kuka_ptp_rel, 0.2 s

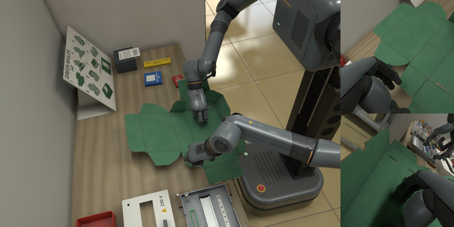R joints 25 44 -59 107 62 -49 -31, 433 -40 819, 0 0 -100, 12 99 0, 50, tips 17 13 124, 27 79 124, 6 79 124, -13 41 67. L joints 8 54 -33 116 42 -58 28, 495 212 886, -18 -9 -98, -94 32 14, 48, tips 17 -14 123, 26 -79 125, 6 -79 124, -13 -40 67. Torso joints 752. Base. Camera 607 726 1776, -3 -65 -76, -98 18 -12

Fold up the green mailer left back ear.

R: GRIP(34.7)
R: SET_thumb({thumb_x 0.0, thumb_y 1.2, thumb_z -0.1})
L: PTP_REL {A1 1.59, A2 -3.27, A3 0.14, A4 -3.90, A5 -3.52, A6 -2.73, A7 7.14}
